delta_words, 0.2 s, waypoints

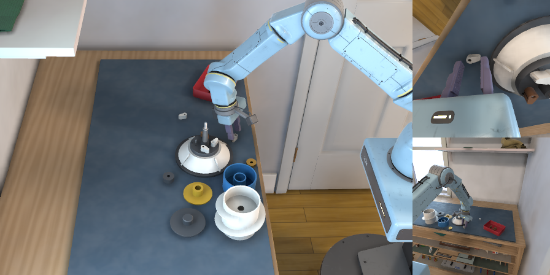R 116 1114 1188, 21 97 -12, -49 0 -87, 33. Base. Camera 1158, 3 69 72, 100 -4 0

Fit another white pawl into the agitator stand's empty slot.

R right 1 down 14 away 2 B500500500
